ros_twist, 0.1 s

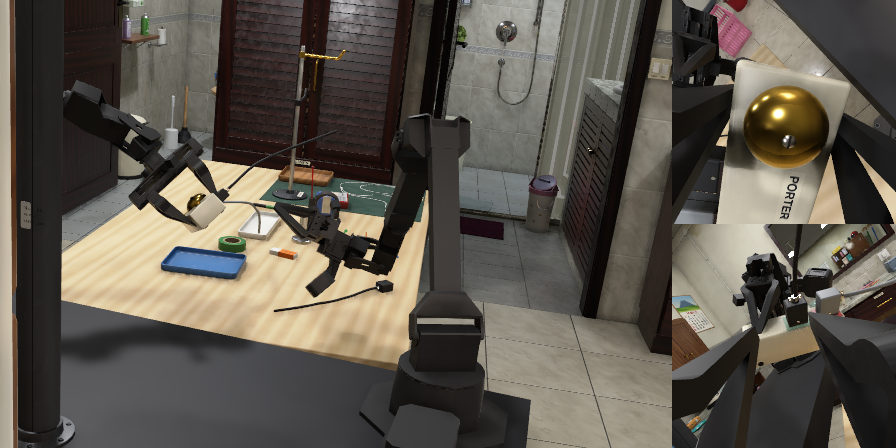R 337 -126 1016, -18 92 34, 87 31 -39, 34. L 252 -18 1019, -6 -82 -57, -56 50 -66, 56. Camera -1058 -555 1447, 93 22 -29, 26 -96 10

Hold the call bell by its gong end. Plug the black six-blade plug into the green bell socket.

right_twist: {linear: {x: 0.022, y: -0.072, z: -0.017}, angular: {x: -0.14, y: 0.28, z: -0.38}}
right_gripper: {position: 0.034}
left_twist: {linear: {x: 0.039, y: 0.164, z: -0.129}, angular: {x: 0.66, y: 0.52, z: 0.51}}
left_gripper: {position: 0.045}
